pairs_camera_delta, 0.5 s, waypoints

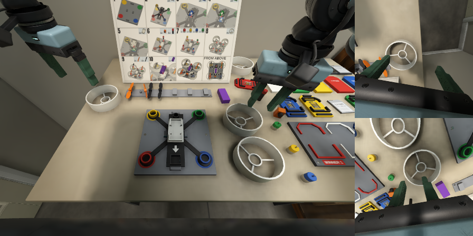R 221 -38 335, -2 61 79, -95 -24 17, 39. L -290 -120 368, 0 62 79, -94 -26 21, 110. Base. Head 0 52. Camera 316, 0 -62 -79

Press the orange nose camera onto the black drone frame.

R: position x=+93 y=-8 z=+25 rotation rx=-0.1 ry=+4.6 rz=+5.5 grip=-7 | L: position x=+0 y=+0 z=+0 | base forward=+0 left=+0 turn_left=+0.0
